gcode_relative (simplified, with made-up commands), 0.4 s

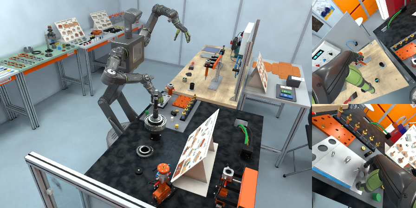R 398 -257 914, 0 -1 -100, 100 -2 0, 37, tips 15 11 124, 15 83 125, 6 44 74, -10 40 66, -21 39 60. L 408 214 1282, 0 0 -100, -100 0 0, 96, tips 15 12 123, 21 -106 124, 4 -106 125, -13 -107 122, -28 -104 102. Base. Camera 938 -1598 1834, -32 78 -54, 92 40 3

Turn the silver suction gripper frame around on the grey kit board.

T1 G91 G1 X-0.2 Y-0.4 Z-2.0 A0.0 B0.0 C0.0 S29.6
T1 M100 (thumb) 0.0 6.0 0.0
T1 M100 (index) -0.5 -5.2 -0.1
